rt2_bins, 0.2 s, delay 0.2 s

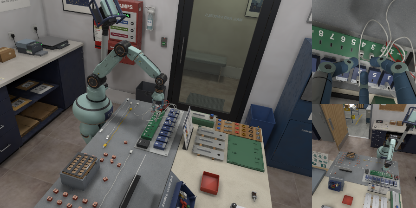R 501 -20 1039, -9 2 -100, 25 97 -1, 26, tips 0 -21 146, 19 11 147, -18 11 147. Base. Camera 877 -1500 2023, -21 82 -53, 95 29 8

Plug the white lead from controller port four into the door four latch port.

0 108 141 128 126 153 85 207 128 128 128 128 128 128 128 128 128 128 128 128
